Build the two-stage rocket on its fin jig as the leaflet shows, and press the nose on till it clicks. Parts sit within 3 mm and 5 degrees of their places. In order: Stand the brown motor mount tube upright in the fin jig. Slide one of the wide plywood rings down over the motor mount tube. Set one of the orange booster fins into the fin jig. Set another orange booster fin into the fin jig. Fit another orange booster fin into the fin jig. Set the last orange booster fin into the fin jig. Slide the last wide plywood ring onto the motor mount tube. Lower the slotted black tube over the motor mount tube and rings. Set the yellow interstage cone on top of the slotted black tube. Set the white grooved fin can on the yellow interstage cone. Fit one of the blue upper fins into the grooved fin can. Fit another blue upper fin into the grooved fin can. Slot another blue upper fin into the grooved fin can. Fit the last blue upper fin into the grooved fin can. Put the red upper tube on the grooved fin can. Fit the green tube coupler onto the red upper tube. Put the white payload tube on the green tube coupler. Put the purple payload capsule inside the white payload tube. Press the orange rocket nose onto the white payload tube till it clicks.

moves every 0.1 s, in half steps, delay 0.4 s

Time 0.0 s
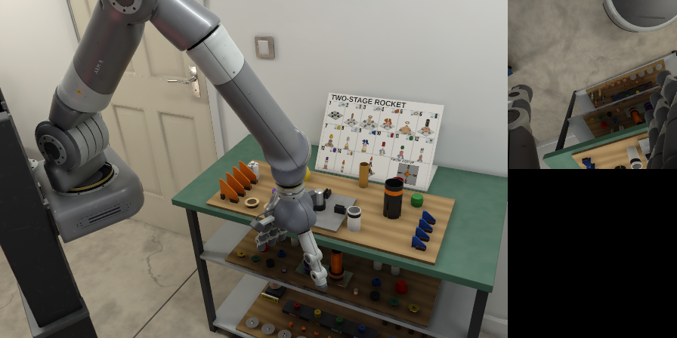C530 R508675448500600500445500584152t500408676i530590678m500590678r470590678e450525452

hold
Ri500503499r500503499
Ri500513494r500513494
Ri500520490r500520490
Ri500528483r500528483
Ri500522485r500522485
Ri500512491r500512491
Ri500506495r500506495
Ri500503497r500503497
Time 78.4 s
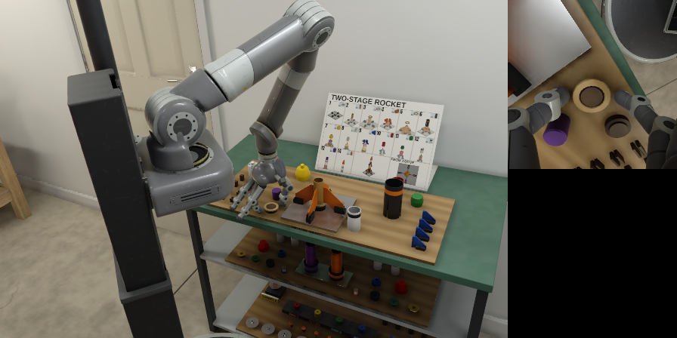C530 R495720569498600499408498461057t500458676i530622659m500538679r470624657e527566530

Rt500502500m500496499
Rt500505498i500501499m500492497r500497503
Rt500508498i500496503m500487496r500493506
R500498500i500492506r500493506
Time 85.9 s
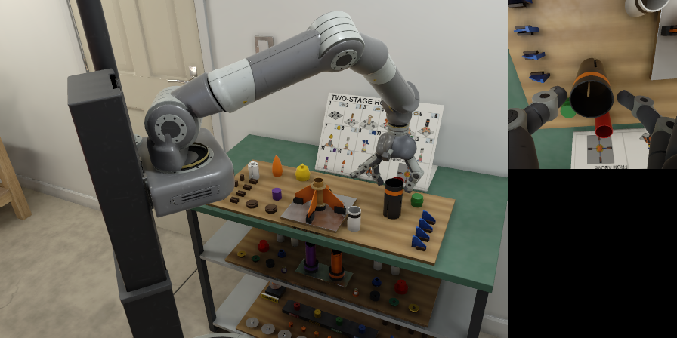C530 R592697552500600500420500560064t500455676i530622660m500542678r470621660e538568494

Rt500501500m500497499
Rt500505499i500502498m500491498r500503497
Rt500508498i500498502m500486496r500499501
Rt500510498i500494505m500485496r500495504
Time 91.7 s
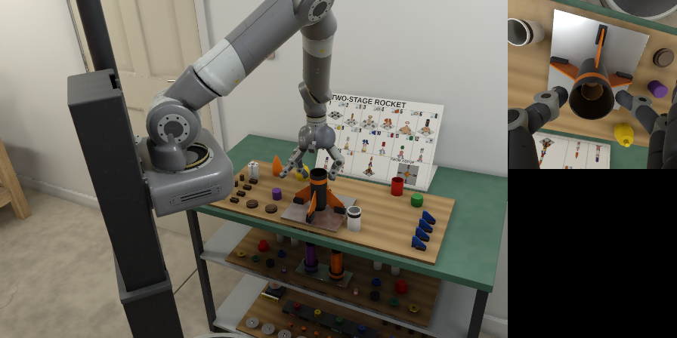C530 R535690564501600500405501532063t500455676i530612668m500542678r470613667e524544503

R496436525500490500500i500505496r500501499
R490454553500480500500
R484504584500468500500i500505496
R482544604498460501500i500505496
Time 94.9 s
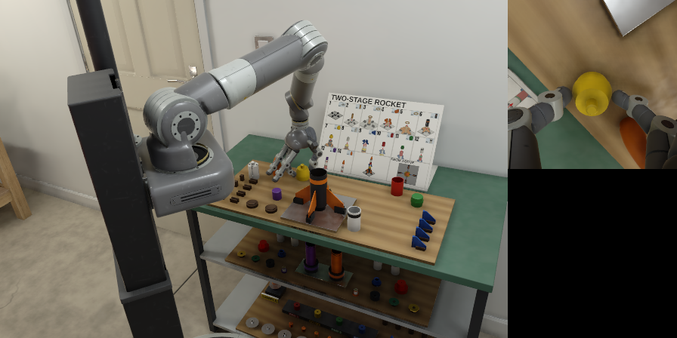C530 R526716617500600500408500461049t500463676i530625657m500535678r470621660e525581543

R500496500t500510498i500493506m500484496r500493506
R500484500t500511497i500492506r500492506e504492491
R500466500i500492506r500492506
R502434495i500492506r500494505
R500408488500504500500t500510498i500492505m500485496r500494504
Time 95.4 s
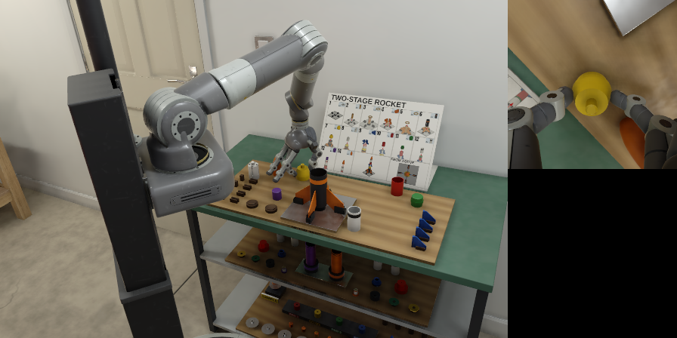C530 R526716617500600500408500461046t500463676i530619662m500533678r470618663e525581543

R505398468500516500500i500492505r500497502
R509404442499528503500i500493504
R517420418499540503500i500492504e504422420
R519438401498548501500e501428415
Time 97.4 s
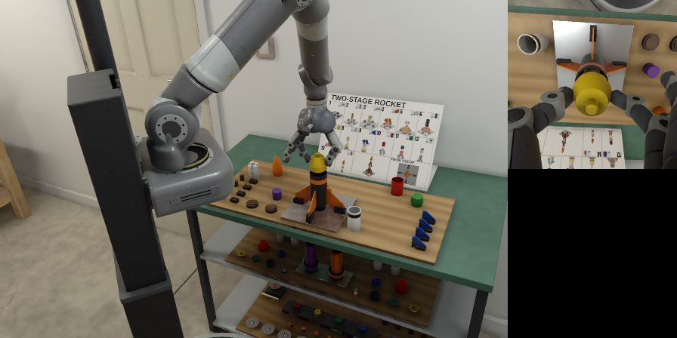C530 R535676564500600501413500549046t500464676i530595676m500533678r470605672e517535498

R500522500
R500522500
R500514500
hold
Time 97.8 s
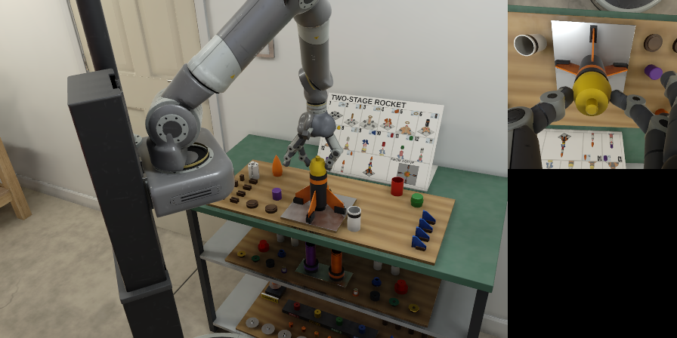C530 R535680563500600500413500549046t500464676i530595676m500533678r470605672e519536500

hold
hold
Rt500508498m500488497r500502499
Rt500503499m500496499r500501500
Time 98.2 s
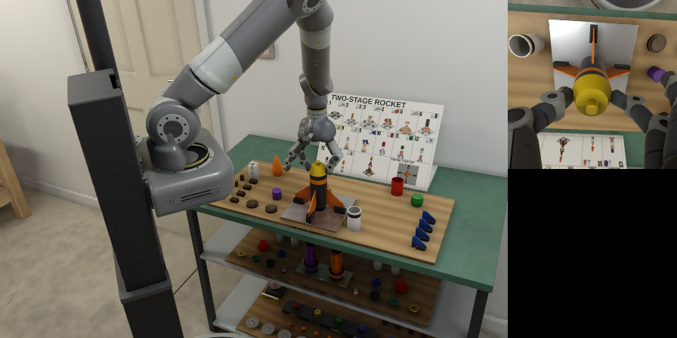C530 R535684564500600500413500549046t500464676i530595676m500533678r470605672e520539501

Rt500499500m500501500
Rt500498500m500502500
Rt500497500m500503500
Rt500495500m500504500
Rt500494500i500515492m500505500r500509494
Rt500496500i500517491r500507495
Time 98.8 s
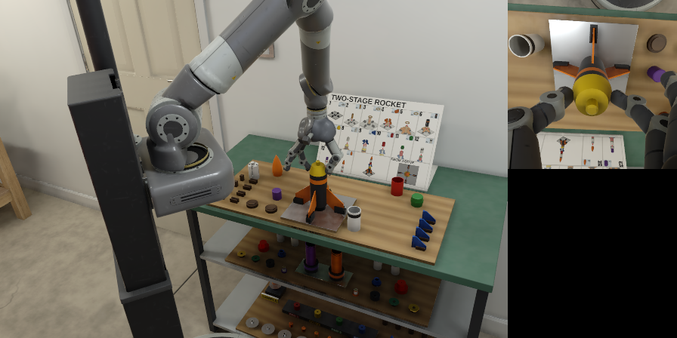C530 R535684564500600500413500549048t500463676i530595676m500535678r470606672e520539501

Ri500517490r500513490
Ri500514490r500508494
R500498500i500511491r500508494
R500482500i500510492
R498460501r500505496e488482482
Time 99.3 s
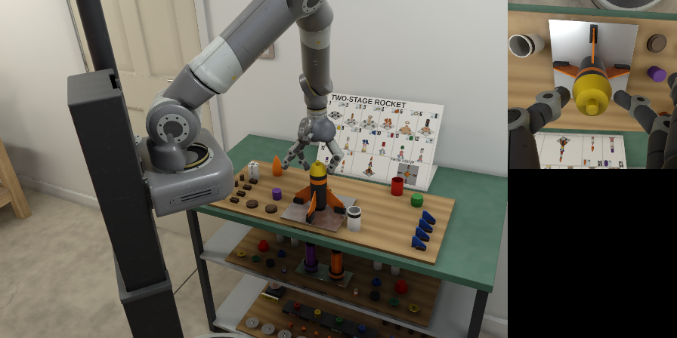C530 R535684564500600500413500549059t500458676i530609669m500540678r470610669e520539501

R494428506500504500500i500504497r500505495
R485412518500514500500t500504500m500496500r500507494
R458446548500534500500t500503500r500505495
R430498577498554501500m500497500r500505495
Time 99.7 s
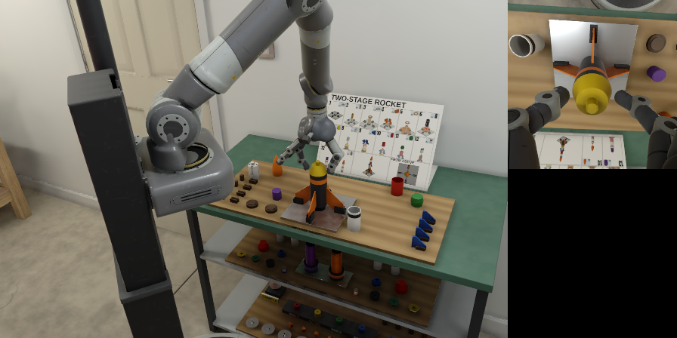C530 R535682564500600500413500549060t500457676i530621660m500540678r470617664e520538501

R423534588498562501500t500503500m500496499r500502498
R424546585501562502500t500502500m500499500r500502498
R424550583501562502500t500503500i500500499m500495500r500500501
R423552584500562500500t500501500i500501499m500501500r500501500e482536601
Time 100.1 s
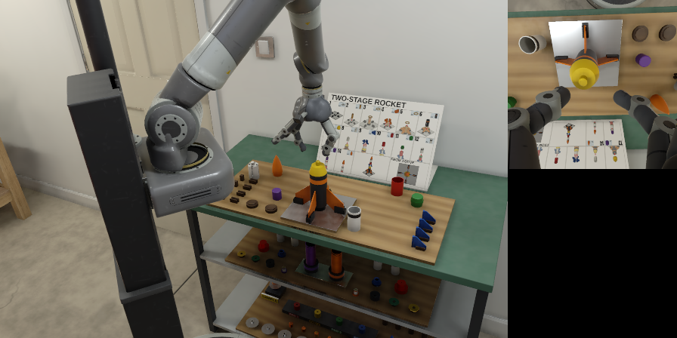C530 R528668571500600501424500565054t500460676i530624658m500537678r470623659e511530505

R423554588502562499500i500503497e475538600
R423554588502564499500t500499500m500503500e465540599
R423552584502564499500
R423552584502562499500
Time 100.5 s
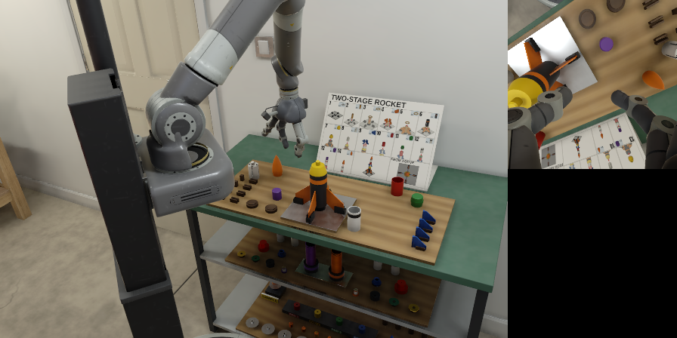C530 R512678590500600500462500593049t500462676i530622660m500534678r470624657e509537527

R424550583503560501500
R429546578503556501500
R448534558502542499500
R467522536502528499500
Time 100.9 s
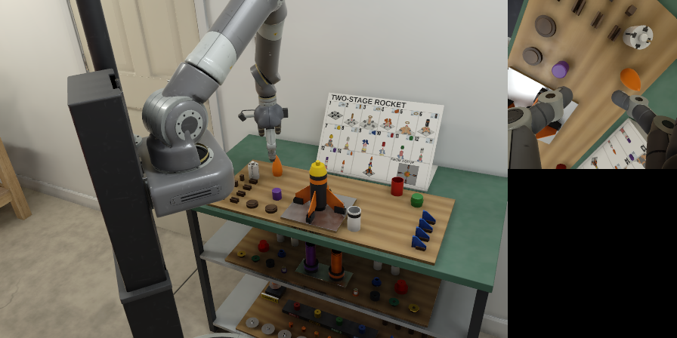C530 R495690609500600499510500599052t500461676i530622659m500536678r470624658e500546549

R485510515503514501500
hold
hold
hold
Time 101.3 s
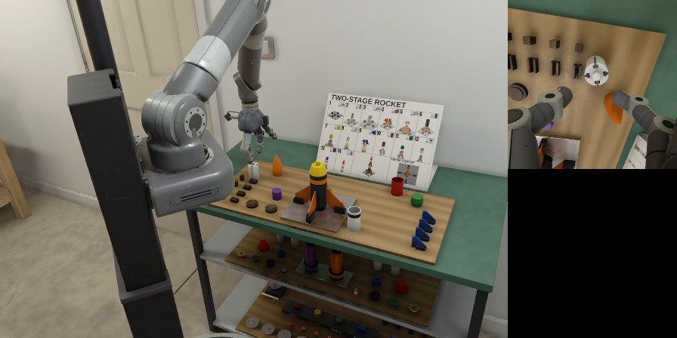C530 R482699624500600499546501589052t500461676i530622659m500537678r470624658e491555562

R500514500
R502528499
R502546499
R502554499499500498500
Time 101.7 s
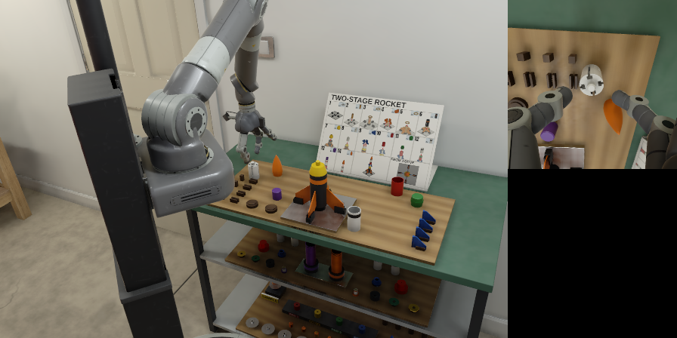C530 R481700625500600500549500587052t500461676i530622659m500537678r470624658e490555563

R501544497
R500528500t500504500i500502498m500496500
R502512499t500505500
Rm500496500
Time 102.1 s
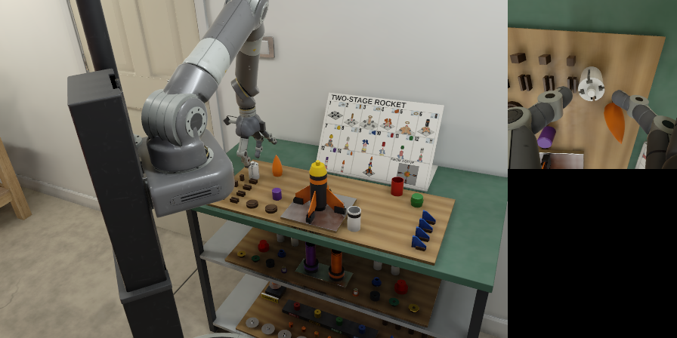C530 R481708625500600500549500587052t500461676i530622659m500537678r470624658e490561566

Rt500505500m500496500
R500500500t500505500m500496500
Rt500505500m500496500
Rt500505500m500496500
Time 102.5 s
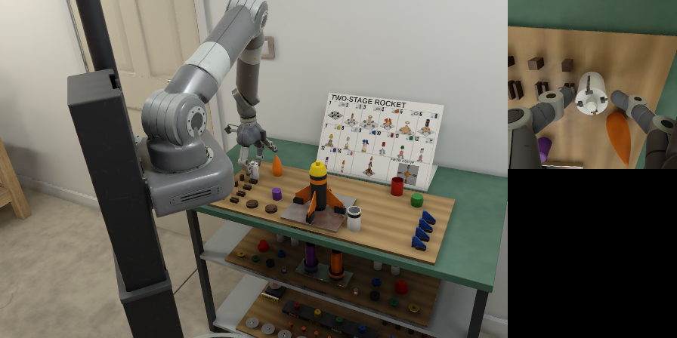C530 R481713625501600500549500587046t500464676i530622660m500533678r470624658e490564568

Rt500501500m500499500
Rt500503499i500502498m500494499r500499500
Rt500507498i500498502m500488497r500496504
R500498500t500509497i500494505m500485495r500492507
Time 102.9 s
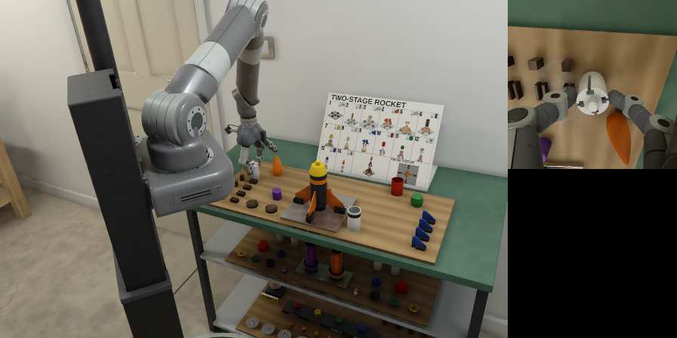C530 R481713625501600500549500587037t500469676i530621660m500530678r470624658e490564568

R500484500i500492506m500486496r500492506e510492492
R503468496t500510497i500491506m500485496r500492506e512480484
R517446481500502500500i500493505r500493505e512454468
R532432462501504502500i500492505r500492505
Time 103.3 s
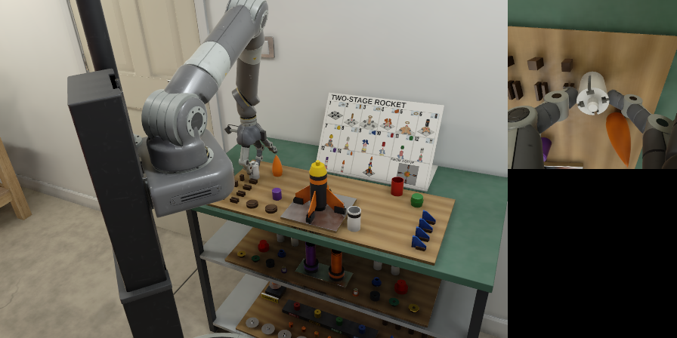C530 R481713625501600500549500587035t500470676i530619662m500528678r470619662e490564568

R551430443500508500500i500492505
R563436429500510500500r500495503
R569440426498510501500i500495503r500495503
R569440426498508501500
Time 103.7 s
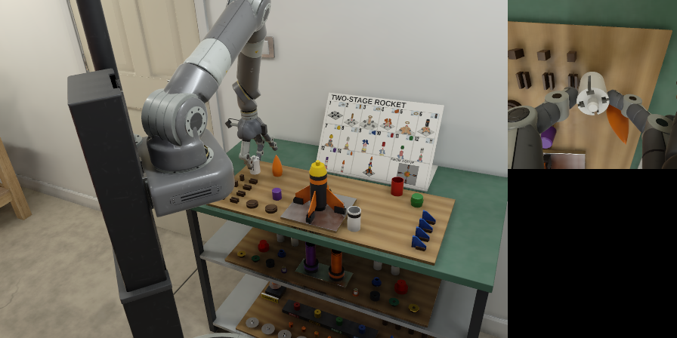C530 R484702621500600501550499586035t500470675i530609669m500528678r470609669e493555561

R568440424498508501500
R568440424498510501500
R568440424498510501500
R567442427500510500500
